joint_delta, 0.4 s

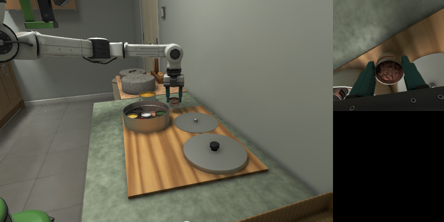R joints -49 79 85 54 -79 -87 104, 923 203 75, 1 0 -100, 95 -30 0, 49. Torso joints 386. Base. Camera 708 -684 429, 18 89 -41, 98 -20 -2

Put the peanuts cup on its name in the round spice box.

R437539480635476439464491 T499 B500500500
